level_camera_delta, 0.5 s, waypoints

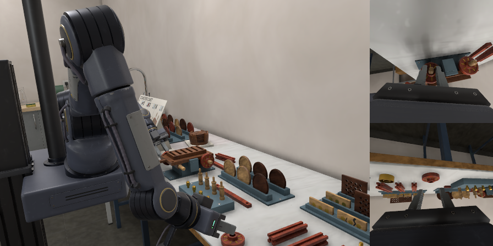R 56 378 640, 59 59 55, -68 0 73, 42. L -111 387 1224, 47 68 -57, 88 -26 41, 22. Base. Camera 440, -2 20 98, 100 8 0

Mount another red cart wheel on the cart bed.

R500500500 L500501499499501500515 B500500500
